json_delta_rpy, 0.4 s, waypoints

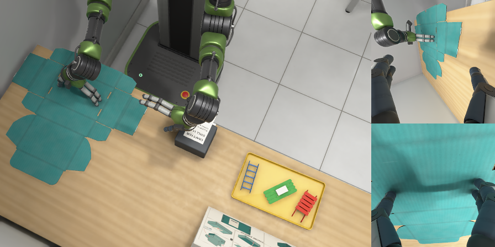R 552 -137 11, 14 1 -99, -1 100 1, 126, tips 0 -83 139, 12 83 140, -12 83 140. L 552 198 171, 8 -84 -53, 13 54 -83, 126, tips 0 82 141, 12 -82 142, -12 -82 142. Base. Camera 954 470 1489, -30 -12 -95, -43 90 2

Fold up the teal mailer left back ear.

{"right": {"position": {"x": -24.4, "y": 42.3, "z": -5.4}, "rotation": {"roll": 0.2, "pitch": 0.0, "yaw": 0.1}, "thumb": {"thumb_x": 0.0, "thumb_y": -10.6, "thumb_z": -4.8}, "index": {"index_x": 0.0, "index_y": 8.5, "index_z": -4.4}, "middle": {"middle_x": 0.0, "middle_y": 6.6, "middle_z": -3.8}}, "left": {"position": {"x": 15.0, "y": -2.0, "z": 1.8}, "rotation": {"roll": -2.3, "pitch": 0.8, "yaw": -0.3}, "thumb": {"thumb_x": 0.0, "thumb_y": 1.8, "thumb_z": -0.9}, "index": {"index_x": 0.0, "index_y": -1.1, "index_z": -0.5}, "middle": {"middle_x": 0.0, "middle_y": -1.1, "middle_z": -0.5}}}
